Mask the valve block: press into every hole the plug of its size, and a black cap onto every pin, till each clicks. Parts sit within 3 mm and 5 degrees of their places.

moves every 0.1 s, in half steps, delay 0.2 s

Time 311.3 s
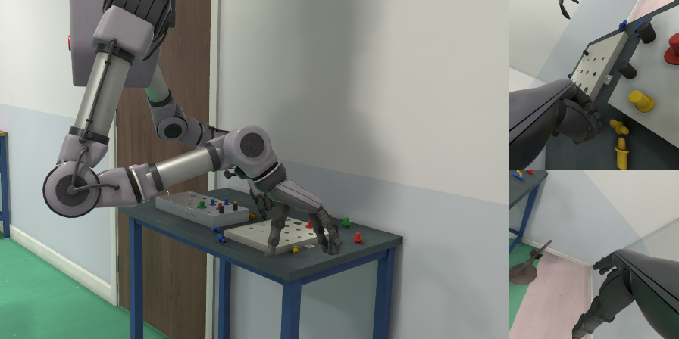C510 R528584509505598482595501530096t515488623i526605624m505606625r484606622l460602603e426555495 L514621704525597503466506594000t515464624i521444626m505456573r489460565l473463559e440543679

Lt500510500i501490500
hold
hold
hold
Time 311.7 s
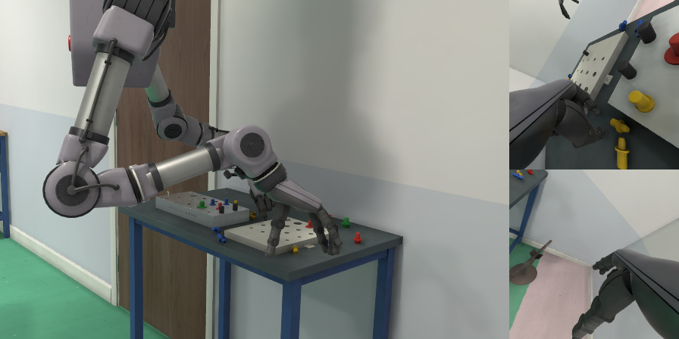C510 R528584509505598482595501530096t515488623i526605624m505606625r484606622l460602603e426555495 L514621704525597503466506594015t515474624i522433626m505457574r489460566l473463560e440543679

hold
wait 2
L500482500501494497500t500497500i500503500
L498466501500484496500t500494499i499506498m500500499l500500499
L496468500502466492500t500499500i500502500m500499500l500500499
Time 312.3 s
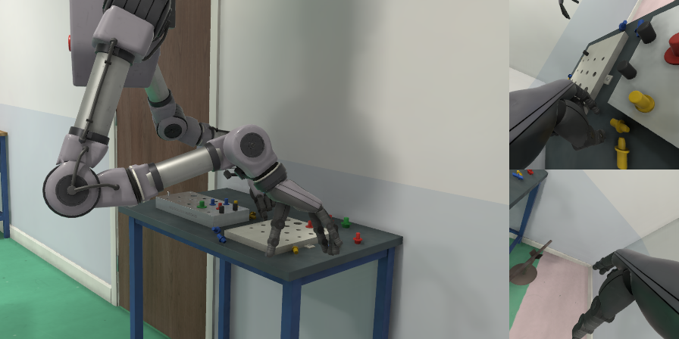C510 R528584509505598482595501530096t515488623i526605624m505606625r484606622l460602603e426555495 L515618704526596504464506593015t515475624i522433626m505457574r489460566l473463560e439543679

L495484496503450486500t501497499i500504499m500500499
L496494490505440482500t501492498i499508498m500500498r500500498l500500498
L496498490506436480500t500500501i500501500m500501500r500499500l500500501
L497498492509436480500i500495501m500500501r500500501l500500501
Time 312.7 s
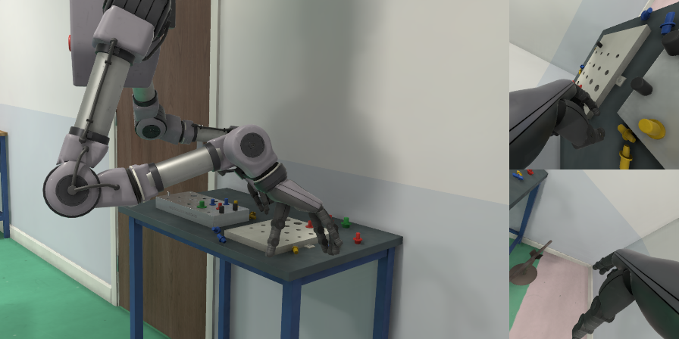C510 R528584509505598482595501530096t515488623i526605624m505606625r484606622l460602603e426555494 L514615704531593518434508575004t516468623i522441624m505456573r489460565l473463558e420544680

L497498492511434481500r500500501
L500498493514438484500t500502500
L502498492515442486500
L503498493514446489500
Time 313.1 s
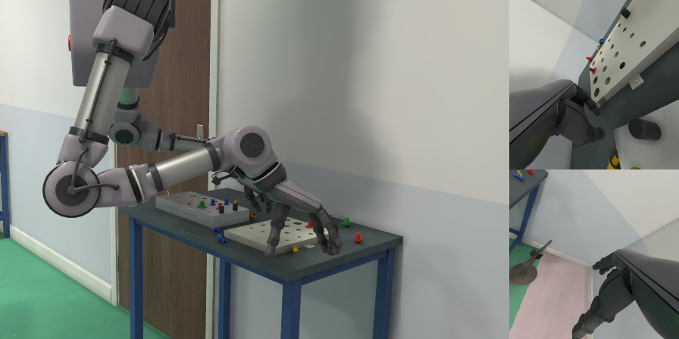C510 R528584509505598482595501530096t515488623i526605624m505606625r484606622l460602603e426555495 L513614703530589535411512544012t515472625i522434625m505456574r489460566l473463559e407550668

L503498493515450490500
L502500496516450492500
L503500493517450494500
L505500492517452496500
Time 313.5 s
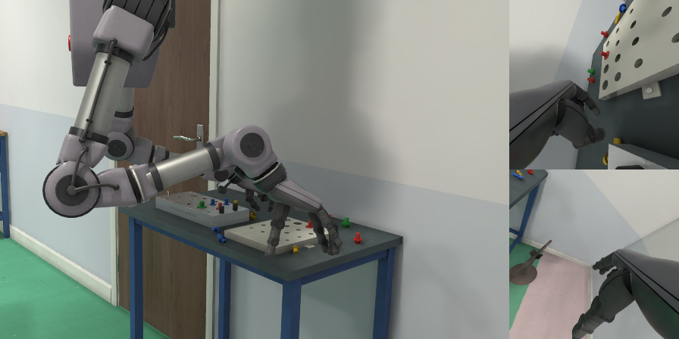C510 R528584509505598482595501530096t515488623i526605624m505606625r484606622l460602603e426555495 L513613703518582554402517507013t515473624i522434625m505456574r489460566l473463559e408557651

L506500494517448496500
L507500496518442498500
L507500496521438499500
L507498496520438501500
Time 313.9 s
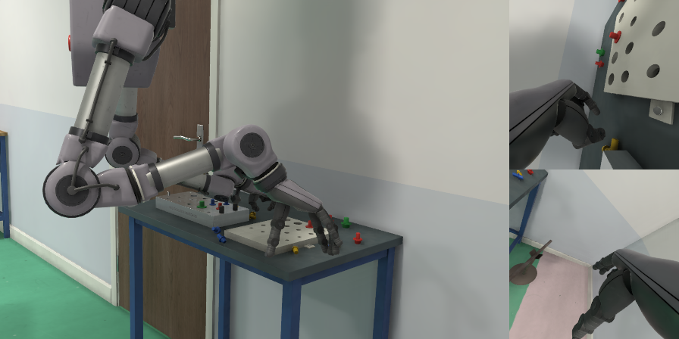C510 R528584509505598482595501530096t515488623i526605624m505606625r484606622l460602603e426555495 L513613702495575566406520471013t515473624i522434625m505456574r489460566l473463559e417561640

L506502498517446504500
L504512500512462504500
L502518499508476505500
L499514498
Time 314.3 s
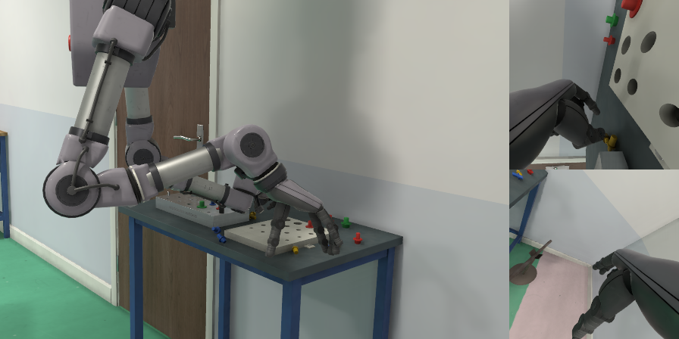C510 R528584509505598482595501530096t515488623i526605624m505606625r484606622l460602603e426555495 L513613702473568568420523445013t515473624i522434625m505456574r489460566l473463559e432562634

hold
L498500501500500500500
hold
L500500500
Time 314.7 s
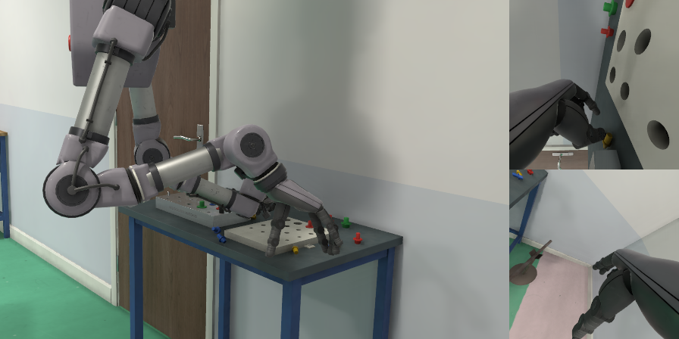C510 R528584509505598482595501530096t515488623i526605624m505606625r484606622l460602603e426555495 L513615702469567568422523442013t515473624i522434625m505456574r489460566l473463559e435562633

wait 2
L497482502494508499500t500501500i500499500
L492466505488518496500t500505500i501496500
L487464509480530494500t500508500i501492500
L485474510472540494500
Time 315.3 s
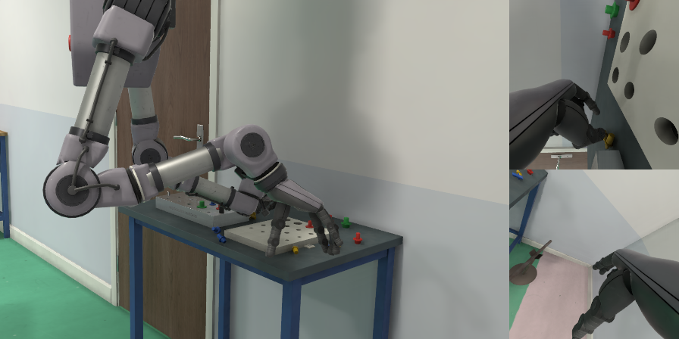C510 R528584509505598482595501530096t515488623i526605624m505606625r484606622l460602603e426555494 L513612702474570566419522445015t515474624i522433625m505456574r489460566l473463559e430562634

L484482512468546494500
L483488514465548497500
L484492515462548500500
L485496514463548502500
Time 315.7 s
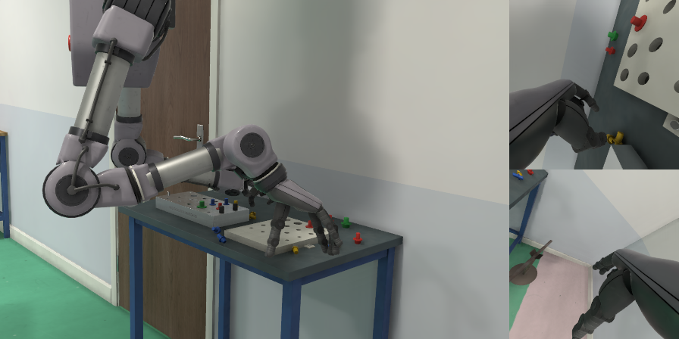C510 R528584509505598482595501530096t515488623i526605624m505606625r484606622l460602603e426555494 L510608704495584554406515469024t515481624i523426625m505456574r489460566l473463559e414560644

L487498513463550505500
L485500514463548509500
L486500516465548515500
L488504515466548517500
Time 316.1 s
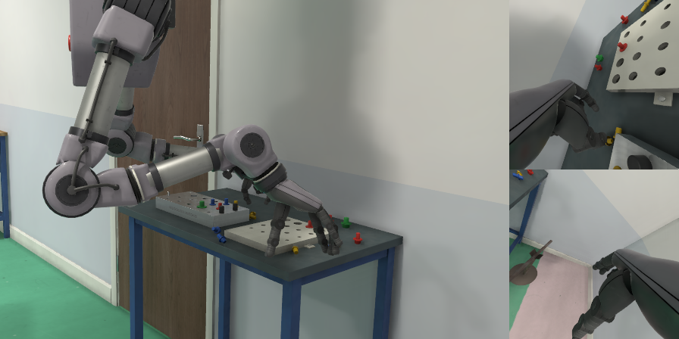C510 R528584509505598482595501530096t515488623i526605624m505606625r484606622l460602603e426555494 L508608706507595531400507501025t515481624i523426625m505456574r489460566l473463559e405551665

L490510514469546518500
L491518513471540518500
L494528509479532516500
L496532505484522512500
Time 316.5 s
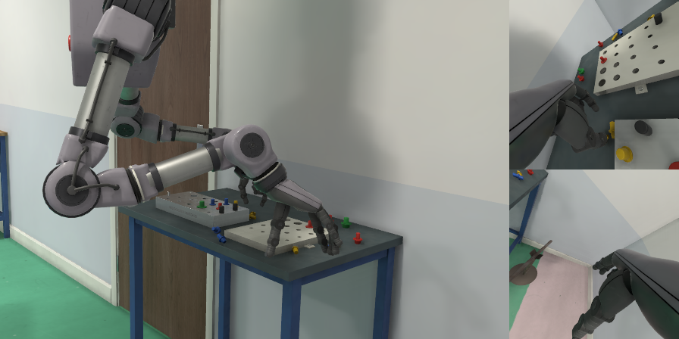C510 R528584509505598482595501530096t515488623i526605624m505606625r484606622l460602603e426555495 L505610708501600509405498532025t515481624i523426625m505456574r489460566l473463559e411542681

L497522502493512507500
L498510501
hold
hold
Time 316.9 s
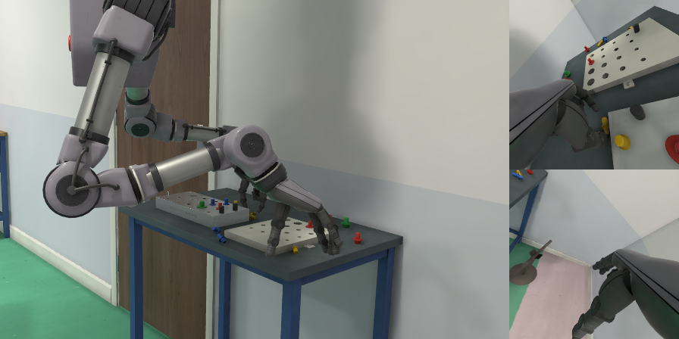C510 R528584509505598482595501530096t515488623i526605624m505606625r484606622l460602603e426555495 L504615708497600503410496543025t515481624i523426625m505456574r489460566l473463559e418542682

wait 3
L500512500
L500522500
L499528498
L499526498
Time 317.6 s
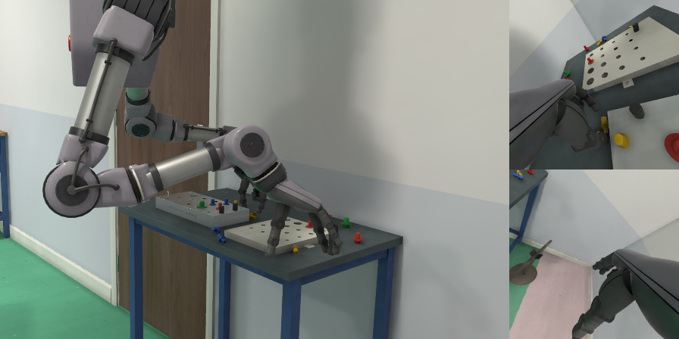C510 R528584509505598482595501530096t515488623i526605624m505606625r484606622l460602603e426555495 L505616708496600503410496543025t515481624i523426625m505456574r489460566l473463559e419544680

L499518498
L500506500
hold
hold
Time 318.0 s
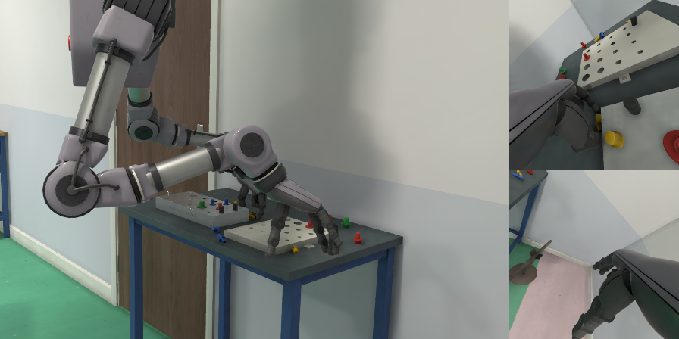C510 R528584509505598482595501530096t515488623i526605624m505606625r484606622l460602603e426555495 L504621708496600503410496543025t515481624i523426625m505456574r489460566l473463559e421545679

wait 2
Lt500496500i500503500
Lt500494500i500504500
Li500504500
Lt500496500i500504500
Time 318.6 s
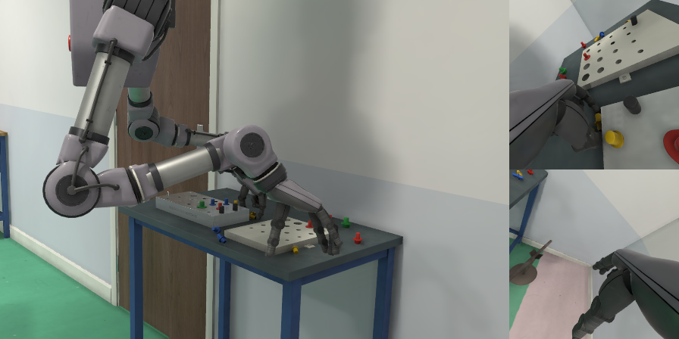C510 R528584509505598482595501530096t515488623i526605624m505606625r484606622l460602603e426555495 L504621708496600503410495543020t515478624i523428625m505456574r489460566l473463559e421545679

Lt500496500i500504500
Lt500501500i500499500
Lt500497499i500503499r500500499
Lt501492498i500508498m500500497r500500497l500500498
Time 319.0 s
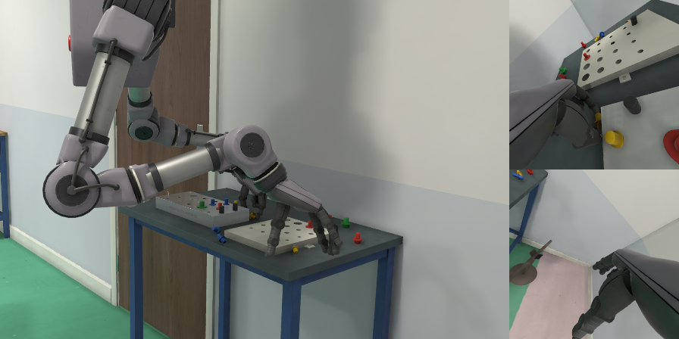C510 R528584509505598482595501530096t515488623i526605624m505606625r484606622l460602603e426555495 L504621708496600503410495543017t515475625i522430626m505456574r489460566l473463559e421545679

Lt501489497i499511497
Lt501490498i499510498m500500497r500500497l500500497
L502490499500502500500t501490498m500500497r500500497
L506472498500508500500m500500497l500500498
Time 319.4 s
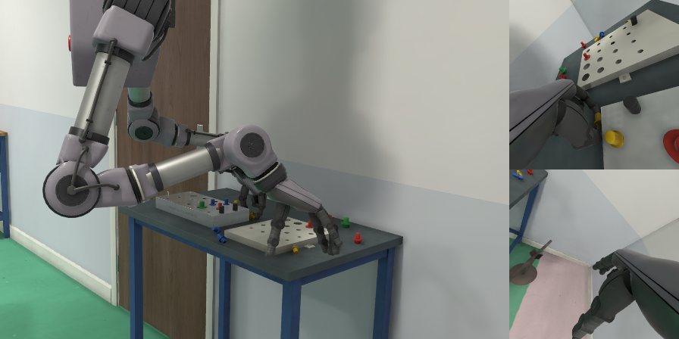C510 R528584509505598482595501530096t515488623i526605624m505606625r484606622l460602603e426555495 L504621708496600503410495543014t514474624i522432625m505456571r489460563l473463557e421545679

L512466497500520500500t502490498m500500497r500500497l500500498
L521474492500534500500m500500497l500500498
L527490487500544500500m500500497r500499497l500499498
L531504485500550500500
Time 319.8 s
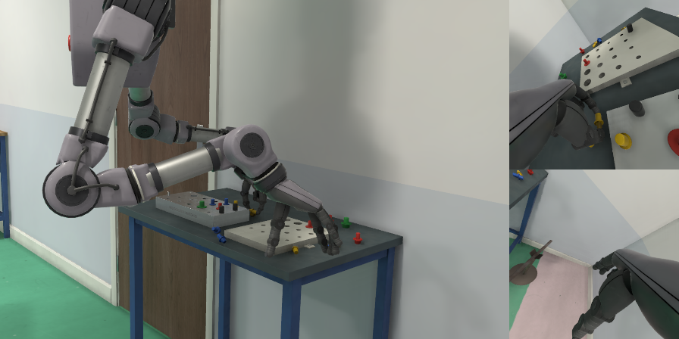C510 R528584509505598482595501530096t515488623i526605624m505606625r484606622l460602603e426555495 L507615707497600504416495554014t514473624i522432625m505456567r489460559l473463554e423543681

L527512487498544501500m500500497r500499498l500499498
L521516492498534501500
L511520495500522500500
L505522497i499510497m500499499r500499499l500499499
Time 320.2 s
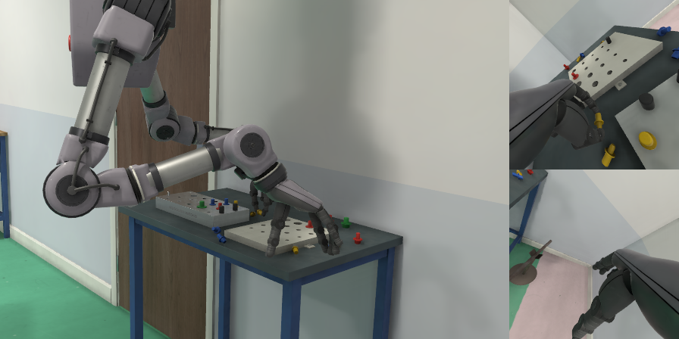C510 R528584509505598482595501530096t515488623i526605624m505606625r484606622l460602603e426555495 L512617705498600504437496577014t514473624i522432625m505456564r488458557l473461552e438544678

L501518497
L500508500
hold
hold
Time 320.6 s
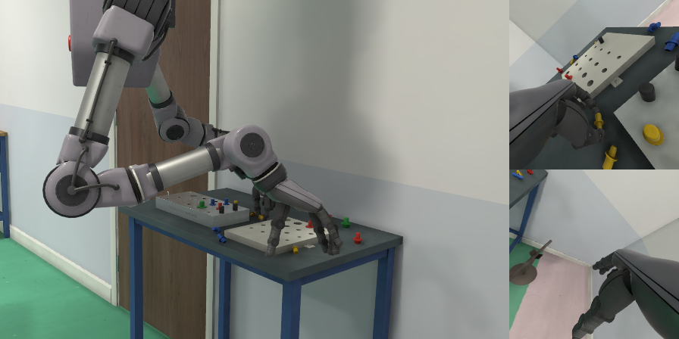C510 R528584509505598482595501530096t515488623i526605624m505606625r484606622l460602603e426555495 L513621704499600504440496580015t514474624i522432625m505455563r488458556l472460551e442544677

hold
Lt501495499i499505499
Lt500499500i500501500
Lt500501500i500499500
hold
Lt500501500i500499500
Lt500501500i500499500
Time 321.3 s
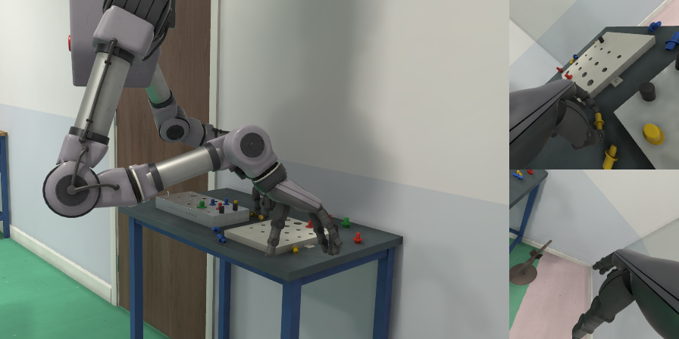C510 R528584509505598482595501530096t515488623i526605624m505606625r484606622l460602603e426555495 L513621704499600504440496580018t514476624i522431625m505455563r488458556l472460551e442544677

Lt500504500i500496500
hold
Lt500504500m500501504r500501504l500501503
Lt501503500m500501506r500501505l500501504
Lm500500506r500501505l500501505
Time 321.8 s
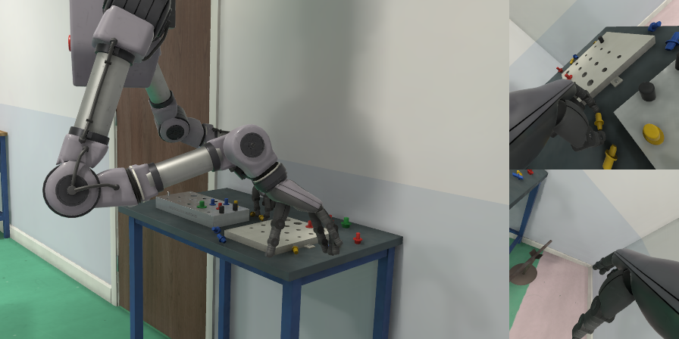C510 R528584509505598482595501530096t515488623i526605624m505606625r484606622l460602603e426555495 L513621704499600504440496580023t514479624i523427625m505455563r488458556l472461551e442544677

Lm500500506r500501505l500501505
Li500499500m500500505r500501505
Lm500500504
Lm500500502l500500501
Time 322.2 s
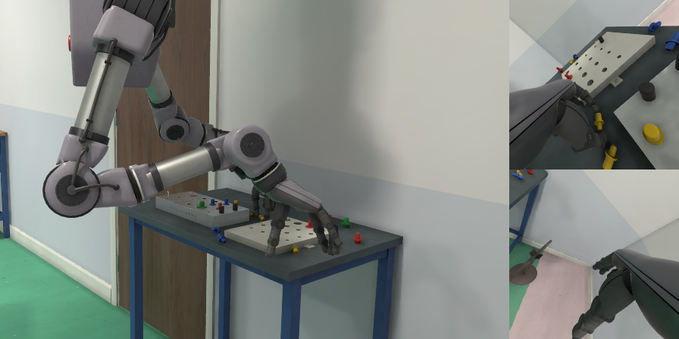C510 R528584509505598482595501530096t515488623i526605624m505606625r484606622l460602603e426555495 L513621704499600504440496580025t515481624i523426625m505456571r489459563l473462558e442544677

L500488500t500496500i500503500m500500501
L500464500t500495500
L499448503502490496500i499504500
L497448502506470487500t500496500i500504500
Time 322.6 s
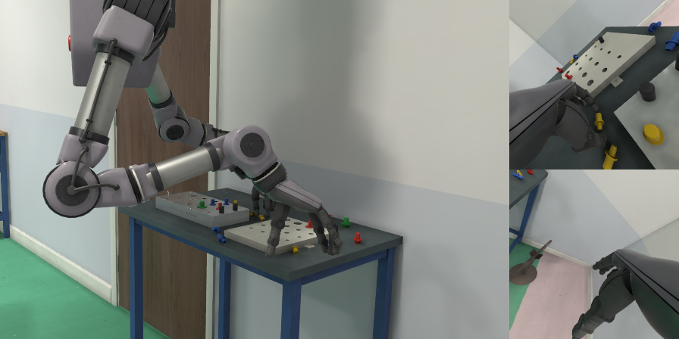C510 R528584509505598482595501530096t515488623i526605624m505606625r484606622l460602603e426555495 L513617704499600504440496580021t515478624i523428625m505456574r489460566l473462559e440544678

L495460496510454479500t500496500i500504500
L494478490513446475500i500504500
L498490489514442474500t501496499i500504499
L499496491517440475500t501487496i499513496m500500498r500500498l500500498
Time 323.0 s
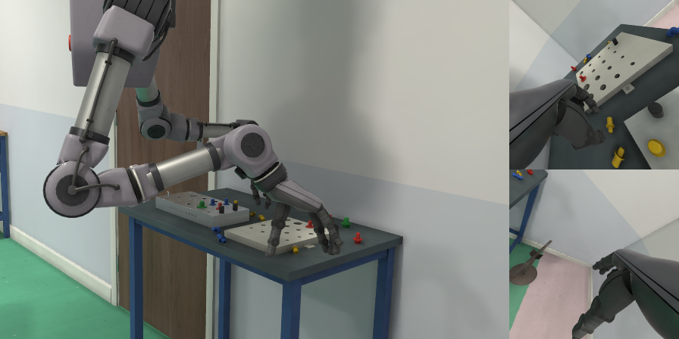C510 R528584509505598482595501530096t515488623i526605624m505606625r484606622l460602603e426555494 L513609705506599511423498564015t515474624i522432625m505456574r489460566l473462559e420544680

L499500491523440476500t500501500i500499500m500500501r500500501l500500501
L499502491526442478500t500495499i500504499m500500499r500500499l500500499
L502504492527442483500t499506502i500494502m500500501r500500501l500500501
L503504493527442487500t500498500i500502500
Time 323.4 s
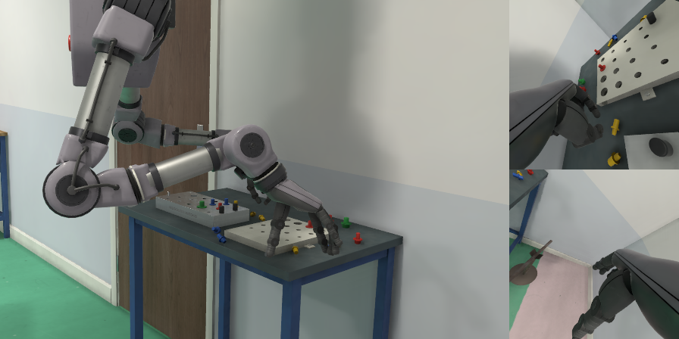C510 R528584509505598482595501530096t515488623i526605624m505606625r484606622l460602603e426555495 L513608704515595528404507527006t515468623i522438624m505456574r489460565l473462559e408550667

L505504492530442491500t500505502i501496502
L505504490532442494500t500503501
L505506490534442497500
L508506490535440499500
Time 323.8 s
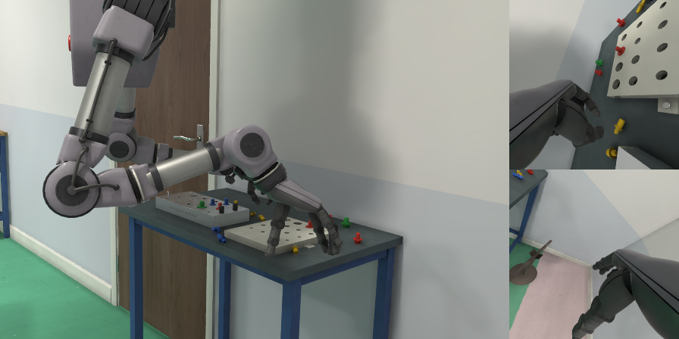C510 R528584509505598482595501530096t515488623i526605624m505606625r484606622l460602603e426555495 L513608703507587550402514489009t515471624i522436625m505456574r489460566l473462559e412559647

L509508492533442503500t500501500
L508514495529444505500
L508524497525456505500
L505536497515474505500
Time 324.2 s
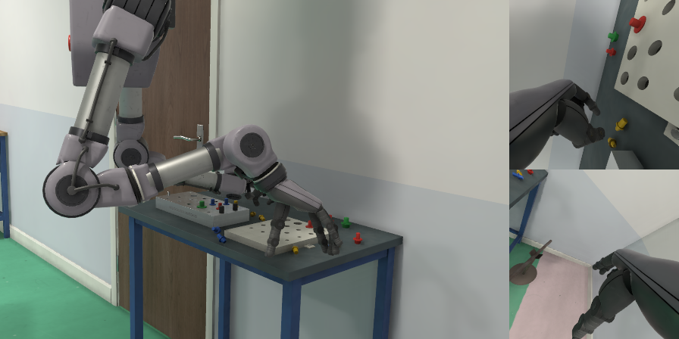C510 R528584509505598482595501530096t515488623i526605624m505606625r484606622l460602603e426555495 L513609702482574565414520454012t515473624i522435626m505456574r489460566l473462559e427562635

L501536497
L499522498501498502500
hold
hold
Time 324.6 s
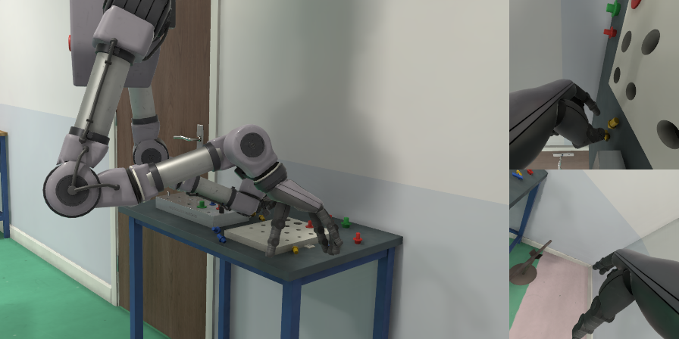C510 R528584509505598482595501530096t515488623i526605624m505606625r484606622l460602603e426555495 L513615702469567568422523442012t515473624i522435626m505456574r489460566l473462559e435562634

hold
hold
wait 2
L500512500
L500524500500502500500
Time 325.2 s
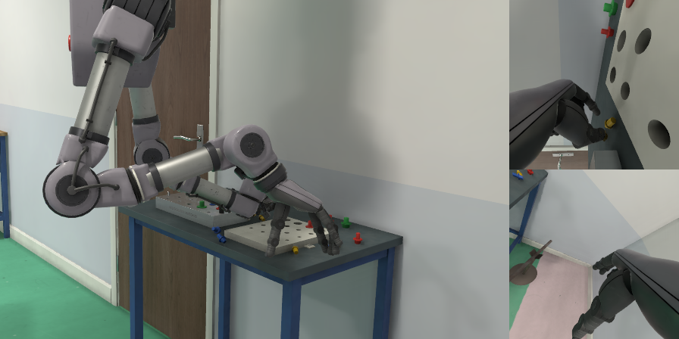C510 R528584509505598482595501530096t515488623i526605624m505606625r484606622l460602603e426555495 L513615702469567568422523442012t515473624i522435626m505456574r489460566l473462559e435562634

L499528498500504500500
L499526498500504500500
L499516498500504500500
hold
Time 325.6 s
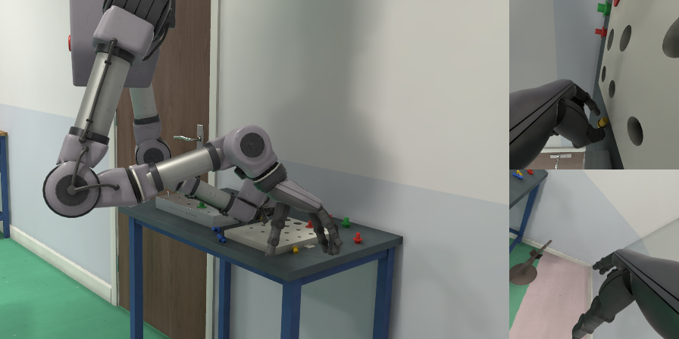C510 R528584509505598482595501530096t515488623i526605624m505606625r484606622l460602603e426555495 L513620701471567569421523444012t515473624i522435626m505456574r489460566l473462559e436561634

hold
Lt502500500
Lt502498500i500503500
Lt501495500i499506500
hold
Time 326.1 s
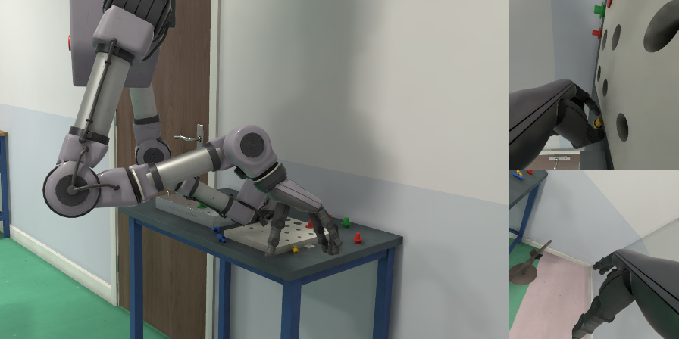C510 R528584509505598482595501530096t515488623i526605624m505606625r484606622l460602603e426555495 L513621701471567569420523445012t514473624i522435626m505456574r489460566l473462559e436561634

Lt501495500i499506500
Lt501496500i499506500
Lt501496500i499506500
Lt501496500i500506500
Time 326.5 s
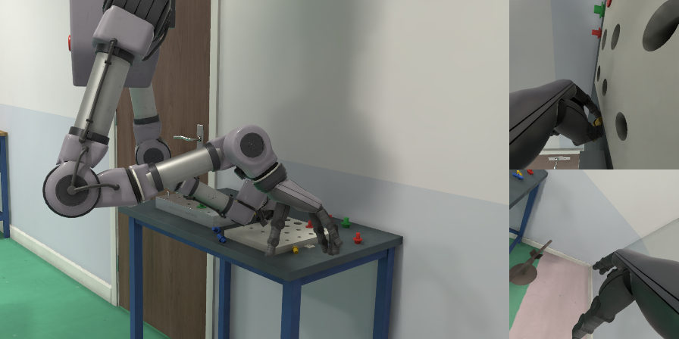C510 R528584509505598482595501530096t515488623i526605624m505606625r484606622l460602603e426555495 L513621701471567569420523445002t514467624i521443626m505456574r489460566l473462559e436561634

Lt501497499i500505498
Lt501493498i499509496m500500498r500500498l500500498
Lt501492497i499509495m500500497r500500497
L498498501t501494498i499505498m500500497l500500497
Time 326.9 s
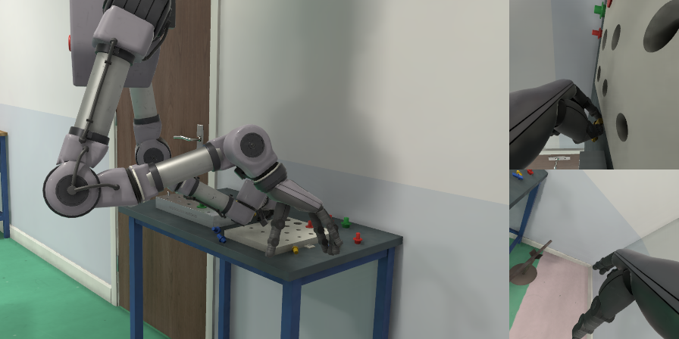C510 R528584509505598482595501530096t515488623i526605624m505606625r484606622l460602603e426555495 L513621701471567569420523445001t514466625i521445626m505456574r489460565l473462559e436561634

L493476500493506497500m500500497r500500497
L486452497487514494500t502495499m500500497r500500497l500500498
L473430496479522492500m500500497l500499498
L465418494473528491500t502494498i499507497m500500497r500499498
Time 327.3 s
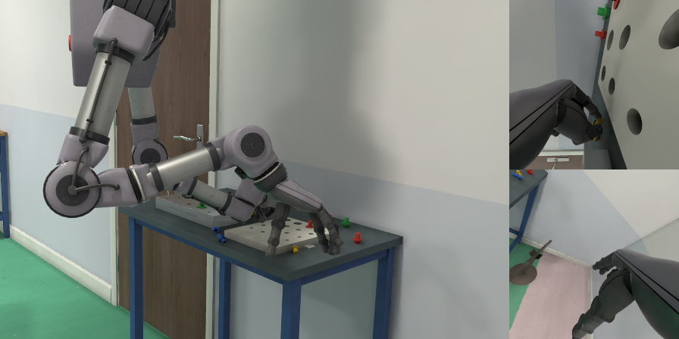C510 R528584509505598482595501530096t515488623i526605624m505606625r484606622l460602603e426555494 L512616701476570567418522447001t514466624i521445626m505456569r489460561l473462556e430562634

L458428494466536491500t502493498i499508497m500500497r500499498l500499498
L455444493461542491500t502491498i499509497r500499498l500499498
L455460493458546494500t502490497i499510496m500499498r500499498l500499498
L454472491456546497500t502489497i499511496m500499498r500499498l500499498
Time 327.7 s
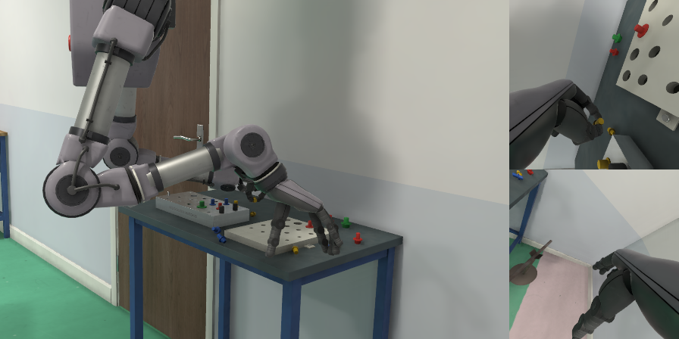C510 R528584509505598482595501530096t515488623i526605624m505606625r484606622l460602603e426555494 L503601699498587549407516468000t514466624i521445626m505456566r488458558l472461553e407559641

L454482491453548501500i499511495m500499498r500499498
L454488491454546506500
L455492493453546509500m500500499
L459496495455544512500
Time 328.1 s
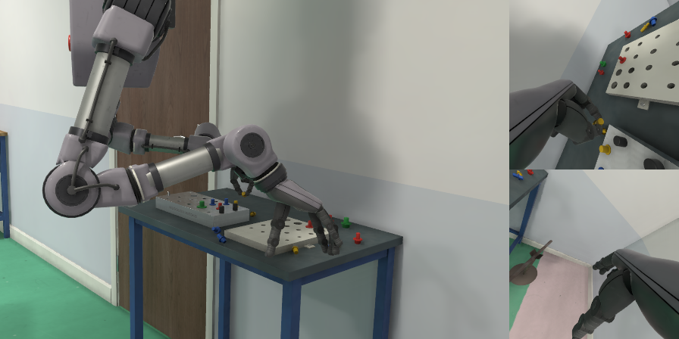C510 R528584509505598482595501530096t515488623i526605624m505606625r484606622l460602603e426555494 L494598695508598519400508497000t513466624i521446625m505455563r488457556l472460551e389541670

L460498497458540515500
L466498498464536518500
L467500500465536520500t504489496
L466500498465540523500
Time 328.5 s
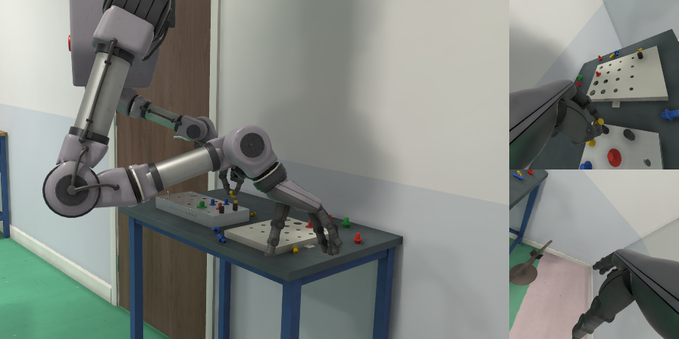C510 R528584509505598482595501530096t515488623i526605624m505606625r484606622l460602603e426555494 L487598693500600493402501521000t513466624i521446625m505455563r488457556l472460551e391515696

L465498497462544526500
L466500491463546531500
L466506488467544533500
L466516488472544534500
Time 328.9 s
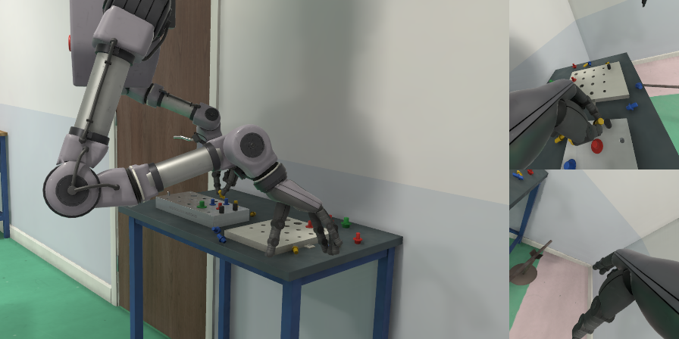C510 R528584509505598482595501530096t515488623i526605624m505606625r484606622l460602603e426555495 L478598691477593473414494550000t514466624i521446625m505455563r488457556l472460551e400516699

L471526492479536530500
L481538496486524523500
L489540498493514514500
L496524498498506508500
